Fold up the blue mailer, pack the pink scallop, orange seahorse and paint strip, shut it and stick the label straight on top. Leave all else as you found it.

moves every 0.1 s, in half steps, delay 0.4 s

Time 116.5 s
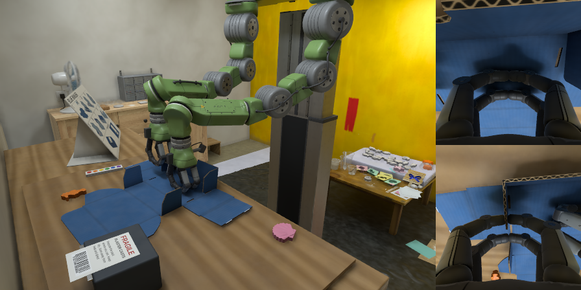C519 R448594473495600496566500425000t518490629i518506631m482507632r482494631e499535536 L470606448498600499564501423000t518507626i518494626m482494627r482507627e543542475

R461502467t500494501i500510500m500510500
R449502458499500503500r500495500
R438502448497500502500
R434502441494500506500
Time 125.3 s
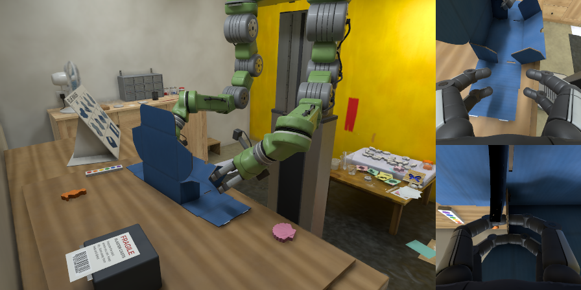C519 R442590467449571450570500428000t519493630i518506630m482505629r482495629e518554560 L504586426444567549566500575054t518535635i518465635m482465635r482535635e573538464

Lt500522506i500478507m500478507r500522507
Lt500546502i500454504m500454504r500546504
Lt500554492i500444494m500444494r500556494
Lt500543486i500454487m500454487r500546487
Rr500522483 Li500474487m500474487
Rm500478482r500521483 Lt500509494m500489493r500511493
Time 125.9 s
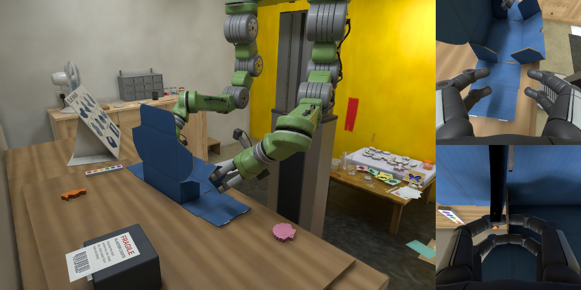C519 R442590467449571450570500428000t519493630i518506630m482505629r482495629e518554560 L504586426444567549566500575066t518541638i518459638m482459638r482541638e573538464

Rt500515489i500475479m500479482
Rr500520483
Rr500521483 L497508506502498503500
L490520515509496511500
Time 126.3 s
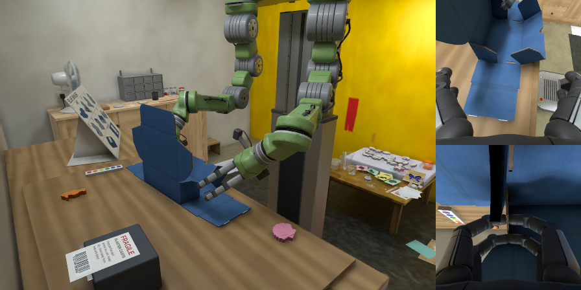C519 R442590467449571450570500428000t519493630i518506630m482505629r482495629e518554560 L504586426444567549566500575126t518598629i518401631m482401631r482599631e573538464

Rm500478482 L477540533516494521500
Rr500522483 L462556551523492528500
Rm500479482r500521483 L449556556523492528500
Rm500478482r500522483 L439540551517494522500
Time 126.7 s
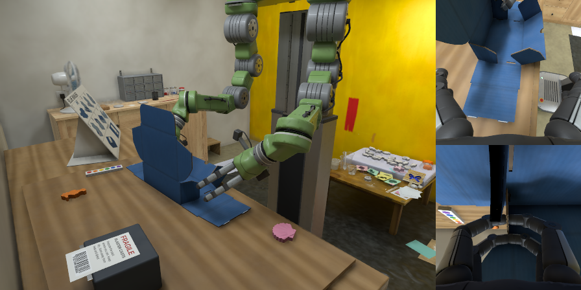C519 R442590467449571450570500428000t519493630i518506630m482505629r482495629e518554560 L503587427442565549565500576126t518600627i518399630m482397628r482602629e573539465

L440520532510502513500
L447506512503512505500
L460500502498520501500
L471498505498524501500
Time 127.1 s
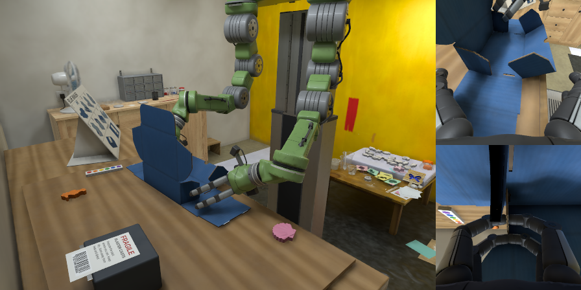C519 R442590467449571450570500428000t519493630i518506630m482505629r482495629e518554560 L495597436430546555562500579126t518600627i518399630m482397628r482602629e573545467

L482498508500520500500
hold
hold
Li500499499
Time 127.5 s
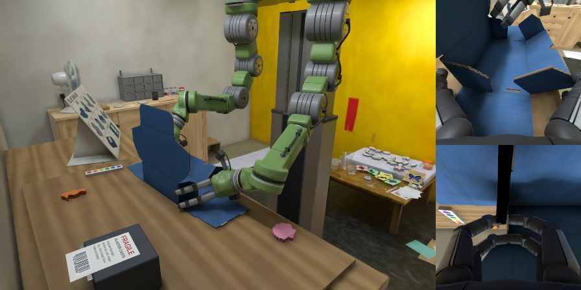C519 R441590467449570450570500428000t519492630i518506630m482505629r482495629e518554560 L485598439435542563569500572126t519601627i518399630m482397628r482602629e567545461

Lm500501501r500499501
L497502502i500500501m500508504r500493504
L494502501m500513508r500487508
Li500501501m500513508r500488507
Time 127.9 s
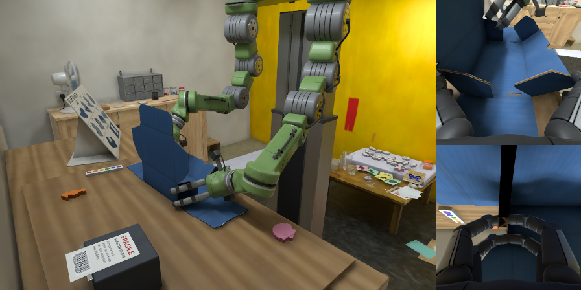C519 R441590467449571451570500428000t519492630i518506630m482505629r482495629e518554560 L484598440439541567574499568126t519601627i518398629m482397628r482602629e563543457

Lm500499500r500488508
L494500501r500489507
L493500499r500488508
L489500497m500499499r500488507
L489500497m500499499r500489505
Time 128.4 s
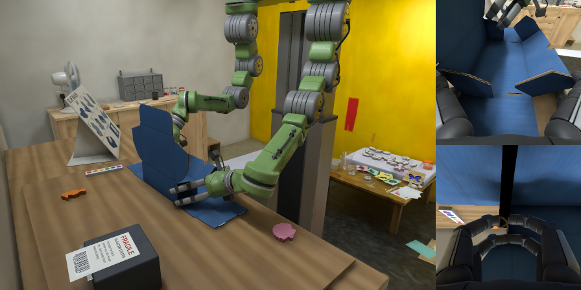C519 R441590467449570451570500428000t519492630i518506630m482505629r482495629e518554560 L484598440439542567574499567126t519602627i518396628m482405633r482592635e562543456

L488500495t499497502i500504503m500502501r500498501
L488498495t499493505i500510507m500509506r500492503
L489498497t499489508i500516511m500516510r500483506
L490500499t499487508m500516509r500479506
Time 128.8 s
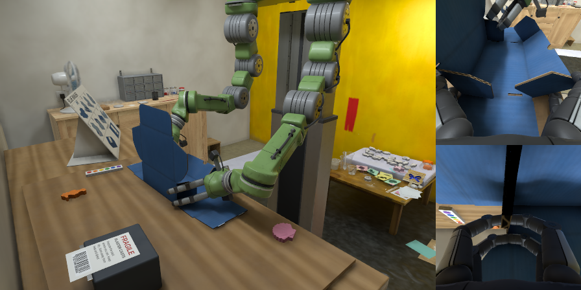C519 R441590467449570451570500428000t519492630i518506630m482505629r482495629e518554560 L483598439439542568574499567126t519602627i518397628m482403633r482579643e561543456

Lt498487509i500509506m500513507
L492502502i500506504m500511506
Lm500511506r500487504
hold
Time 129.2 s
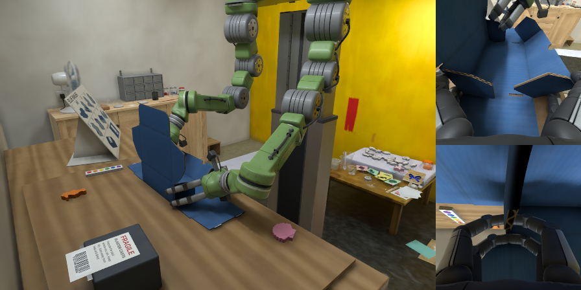C519 R441590467449570451570500428000t519492630i518506630m482505629r482495629e518554560 L482597438440542568575499567126t520601627i518403633m482408635r482578644e560542454

hold
R504510500t500511493i500482486m500483488r500517489 Li500503502m500511506
R504506500501502497500t500503498i500494496m500494497r500506497
R504502500500504500500t500499500i500501500m500500501r500500501
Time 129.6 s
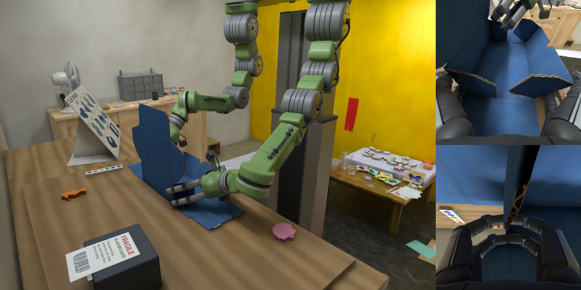C519 R441590467449570451570500428000t519491630i518505630m482505629r482495629e518554560 L481597438440542568574498567126t520597630i518407635m482411637r482571646e560542453

R503500501500504500500t500499500i500502500m500501500r500499500 Lt498491506i500502501
R502498499t500499499i500503500m500501499r500498499
R501496502t500498500i500503500m500502499r500498499 Lt498490507i500501501m500512506r501488504
R507486508503500496500t500494500i500508500m500507500r500493500
R513472518505500493500t500488500i500513500m500513500r500488501
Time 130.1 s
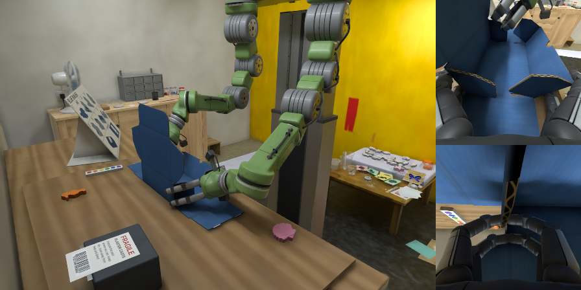C519 R441590467448571452568500427000t519490631i518506631m482506631r482494630e518554560 L481597438440542568574498567126t520597630i518407635m482411638r482571646e560542453

R515458531510500485500t500485500i500517500m500517501r500483501 Lt498492505m500514507r501489503
R510454542517500477500i500514500m500514500r500485500
R488474560526498460500t500495499m500509500r500490500
R461500573534496446500t500499500
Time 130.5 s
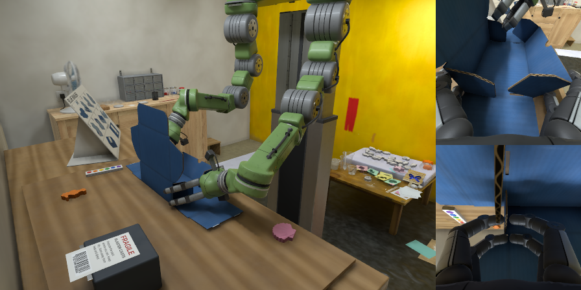C519 R442588468449572453568500427010t519485631i518511630m482511630r482489630e519553560 L480597438440542568574498567126t520595631i518405634m482410637r482569647e560542454

R440522580535496444500 Lm501516508r501490503
R431536580534496446500
R428548575529496454500
R429552565523496464500
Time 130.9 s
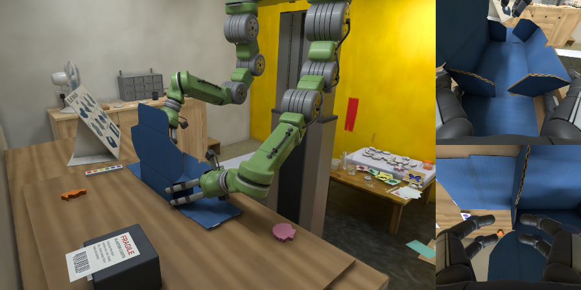C519 R443582478466586463568495427038t519472630i518526631m482526630r482473630e516548558 L481597438439542568574499567126t520594631i518405634m482410637r482569647e560542454

R445544549517496477500
R462530535513498486500
R483516519
Lt498487509i501508504m501521508r501485505
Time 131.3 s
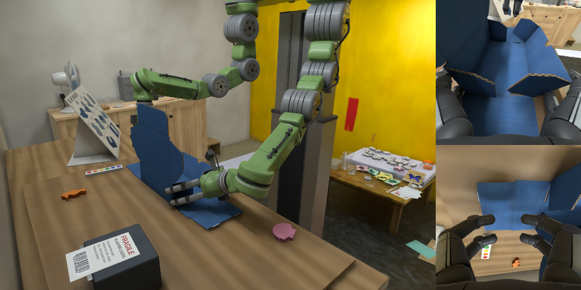C519 R430591494500598482567487427038t519473631i518527631m482527630r482473630e496538548 L480597438439542568574498567126t520595631i518405634m482410637r482569647e560542454

Lt500490506i500521509r500486503
R503496501 L504498503t500489507i500523510m500512504r500485501
R501498502500500500500 Lt500488506i500522509m500512504r500486498
R500498500 Lt500486507i500520507m500515505r500486496
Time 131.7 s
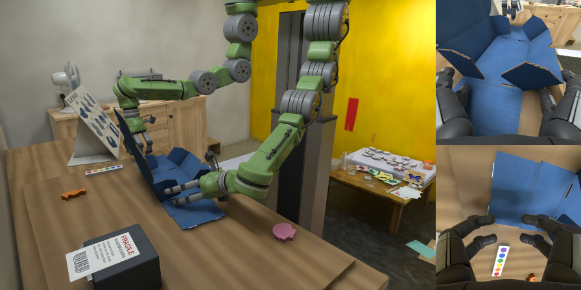C519 R423597500510599490567485427038t519473631i518527631m482527630r482472630e484534545 L480598438439542567574499567126t518588635i518407635m482423644r482560650e560542454

Lt500485507i500518506m500515505r500488496
R502498499498502501500 Lt500487506i500515505m500513503r500492497
R508486491497508506500 L507494496t500500501i500496500m500496499r500513500
R517470477493518513500 L515486489t500519490i500469489m500468488r500547494
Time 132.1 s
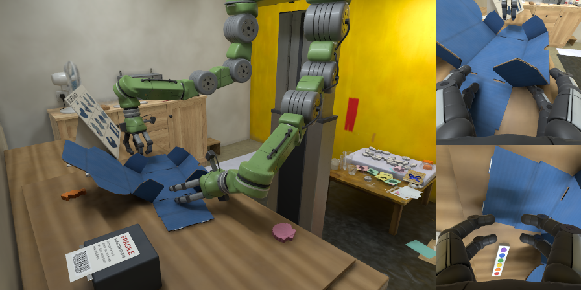C519 R424596500510599490567486427038t519473631i518527631m482527630r482472630e484535545 L480597438439542567574500567126t518575644i518431646m482438648r482543651e560542455

R528446456488530523500 L527474475t500533480i500454479m500452478r500563483
R536432445484538529500 L535466464496502500500i500462479m500459479r500551481
R533436449485536527500 L533462461481508504500t500516487r500529483
R525454463490526519500 L522462465466518505500t500509493
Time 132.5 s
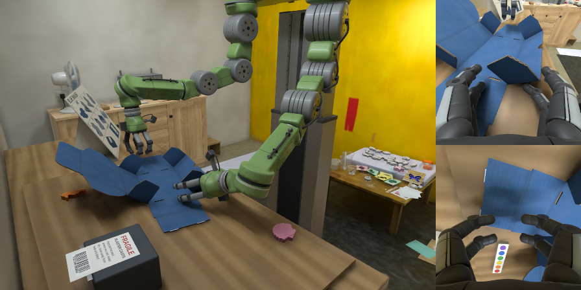C519 R424594498507599488565487425038t519473631i518527631m482527630r482472630e486535545 L481597437439542567574500567110t518568648i518442651m482445651r482541648e560542455

R511478482494514510500 L507466475452526504500
R502494495 L495470482443530505500t500502497r500503498
L490472487439532507500
L491472489439534509500
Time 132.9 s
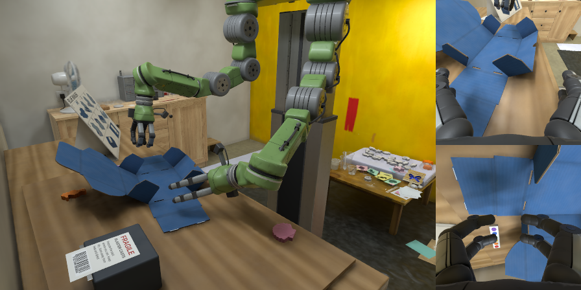C519 R430582488485597480547489412038t519473631i518527631m482527630r482472630e498537548 L487590430440546565576507565126t518597632i518399630m482399630r482599631e563540453

L496472489439534509500
L496472489438532508500
L496472489439530507500
L494474490440532508500
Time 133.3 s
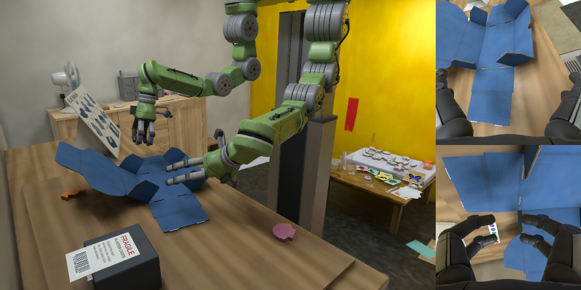C519 R430581486481596479544489411038t519473631i518527631m482527630r482472630e500537548 L486585425451568554586532539126t518600627i518399630m482398629r482602629e562537455

L494476490440532508500
L496478489442530507500
L498480492455524505500
L500486496468516504500
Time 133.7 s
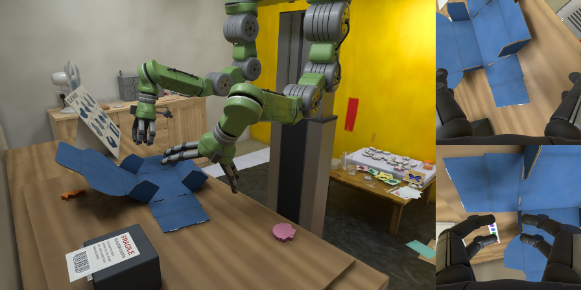C519 R430581486481596479544489411038t519473631i518527631m482527630r482472630e500537548 L485580422456584531589546501126t518600627i518399630m482398629r482602629e562539461

L501492497483508503500
L500498500
hold
hold
